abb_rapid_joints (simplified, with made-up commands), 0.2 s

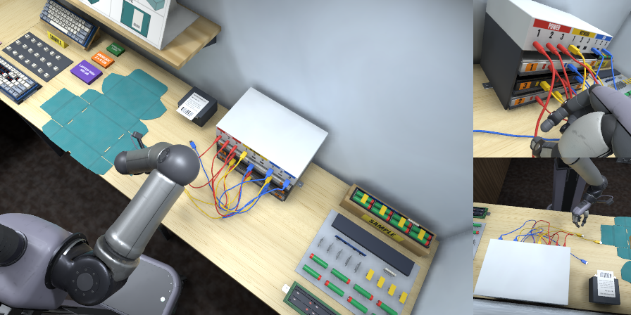R joints 115 19 40 120 60 85 8, 478 -114 151, 47 3 -88, 26 -96 10, 3, tips 13 27 103, 14 47 103, 6 37 62, -8 34 55. Torso joints 834. Base. Camera 81 -424 1130, 44 12 -89, 36 -93 5
MoveAbsJ [115.0,18.8,40.1,119.9,60.3,84.8,7.5], v10, fine, tool0;
g_MoveTo 2.8;
Set_thumb [13.4,26.5,102.6];
Set_index [14.3,47.3,102.7];
Set_middle [5.5,36.6,61.7];
Set_ring [-8.3,34.0,54.8];
Set_torso [833.7];
Set_base [0.0,0.0,0.0];

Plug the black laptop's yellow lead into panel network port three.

MoveAbsJ [113.2,19.1,35.8,125.4,47.8,79.8,9.2], v150, fine, tool0;
g_MoveTo 11.3;
Set_thumb [12.4,20.4,104.5];
Set_index [12.7,57.6,105.0];
Set_middle [5.5,36.9,62.4];
Set_ring [-8.8,34.1,55.2];
